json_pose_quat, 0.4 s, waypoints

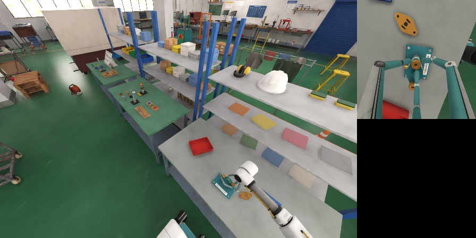R 544 -37 969, 0 0 -100, -90 43 0, 33, tips 0 -23 199, 21 10 200, -19 12 199. Base. Camera 37 51 1986, 50 50 -71, 71 -71 0
{"arm": {"position": [0.544, -0.037, 0.969], "rotation": [0.001, -0.532, 0.847, 0.001], "gripper": 0.033, "thumb": [0.000, -0.023, 0.199], "index": [0.021, 0.010, 0.200], "middle": [-0.019, 0.012, 0.199]}, "base": [0.000, 0.000, 0.000]}

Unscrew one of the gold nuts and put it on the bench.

{"arm": {"rotation": [-0.001, -0.002, 1.000, 0.002], "gripper": 0.036, "thumb": [0.000, -0.024, 0.200], "index": [0.021, 0.012, 0.200], "middle": [-0.021, 0.012, 0.199]}}
